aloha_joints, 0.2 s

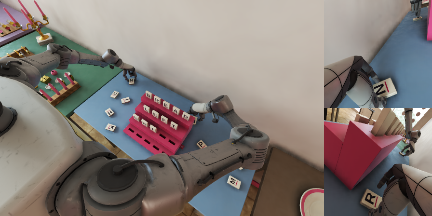R joints 59 44 -96 55 -35 52 70, 618 -197 37, -1 2 -100, -19 98 2, 36, tips 13 15 134, 16 86 136, 7 47 80, -11 43 71. L joints 46 53 -85 45 -24 43 99, 653 377 17, -16 -18 -97, -74 68 -1, 22, tips 14 -23 134, 17 -73 135, 7 -47 77, -11 -44 68. Torso joints 812. Base. Camera 133 -308 852, 44 33 -83, 58 -81 -2
[0.803, 0.919, -1.485, 0.788, -0.413, 0.749, 1.729, 0.21, 0.014, -0.023, 0.134, 0.017, -0.073, 0.135, 0.007, -0.047, 0.077, -0.011, -0.044, 0.068, 1.032, 0.763, -1.682, 0.968, -0.617, 0.915, 1.227, 0.35, 0.013, 0.015, 0.134, 0.016, 0.086, 0.136, 0.007, 0.047, 0.080, -0.011, 0.043, 0.071, 0.812, 0.000, 0.000, 0.000]

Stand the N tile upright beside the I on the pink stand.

[0.811, 0.950, -1.482, 0.840, -0.426, 0.736, 1.742, 0.06, 0.015, -0.036, 0.132, 0.018, -0.063, 0.133, 0.007, -0.047, 0.074, -0.011, -0.044, 0.065, 1.032, 0.764, -1.682, 0.970, -0.618, 0.914, 1.228, 0.35, 0.013, 0.015, 0.134, 0.016, 0.087, 0.136, 0.007, 0.047, 0.080, -0.011, 0.043, 0.071, 0.812, 0.000, 0.000, 0.000]
